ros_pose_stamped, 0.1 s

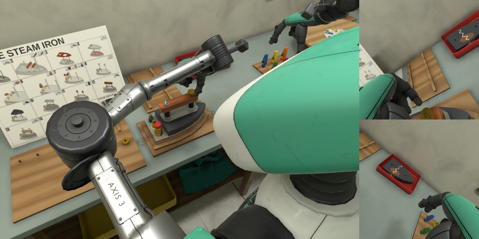R 381 -419 242, 1 0 -100, 98 -20 1, 96, tips 15 -12 123, 24 106 124, 6 106 125, -10 40 66, -21 39 59. L 500 -137 162, 5 -1 -100, -100 9 -5, 20, tips 15 -23 124, 15 -71 125, 6 -43 74, -10 -41 66, -21 -40 59. Base. Camera 73 240 655, 53 -40 -75, -63 -78 -2
right_pose: {position: {x: 0.3810, y: -0.4192, z: 0.2419}, orientation: {x: 0.776, y: 0.631, z: 0.001, w: 0.003}}
right_gripper: {position: 0.0960}
right_thumb: {thumb_x: 0.0148, thumb_y: -0.0123, thumb_z: 0.1226}
right_index: {index_x: 0.0238, index_y: 0.1061, index_z: 0.1241}
right_middle: {middle_x: 0.0060, middle_y: 0.1064, middle_z: 0.1254}
right_ring: {ring_x: -0.0097, ring_y: 0.0399, ring_z: 0.0659}
right_little: {little_x: -0.0211, little_y: 0.0387, little_z: 0.0594}
left_pose: {position: {x: 0.5000, y: -0.1373, z: 0.1615}, orientation: {x: -0.676, y: 0.737, z: -0.018, w: 0.016}}
left_gripper: {position: 0.0195}
left_thumb: {thumb_x: 0.0153, thumb_y: -0.0227, thumb_z: 0.1243}
left_index: {index_x: 0.0151, index_y: -0.0714, index_z: 0.1252}
left_middle: {middle_x: 0.0062, middle_y: -0.0431, middle_z: 0.0739}
left_ring: {ring_x: -0.0097, ring_y: -0.0407, ring_z: 0.0661}
left_little: {little_x: -0.0211, little_y: -0.0396, little_z: 0.0588}
base: {forward: 0.0000, left: 0.0000, turn_left: 0.000}

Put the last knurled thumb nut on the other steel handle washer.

right_pose: {position: {x: 0.3808, y: -0.4191, z: 0.2421}, orientation: {x: 0.776, y: 0.631, z: 0.001, w: 0.004}}
right_thumb: {thumb_x: 0.0154, thumb_y: -0.0130, thumb_z: 0.1228}
right_middle: {middle_x: 0.0060, middle_y: 0.1066, middle_z: 0.1254}
right_ring: {ring_x: -0.0098, ring_y: 0.0399, ring_z: 0.0658}
right_little: {little_x: -0.0209, little_y: 0.0386, little_z: 0.0593}
left_pose: {position: {x: 0.5072, y: -0.1124, z: 0.1831}, orientation: {x: -0.673, y: 0.740, z: -0.018, w: 0.016}}
left_gripper: {position: 0.0196}
left_thumb: {thumb_x: 0.0154, thumb_y: -0.0229, thumb_z: 0.1243}
left_index: {index_x: 0.0150, index_y: -0.0714, index_z: 0.1251}
left_middle: {middle_x: 0.0061, middle_y: -0.0432, middle_z: 0.0738}
left_ring: {ring_x: -0.0097, ring_y: -0.0406, ring_z: 0.0657}
left_little: {little_x: -0.0212, little_y: -0.0386, little_z: 0.0597}
base: {forward: 0.0000, left: 0.0001, turn_left: 0.000}
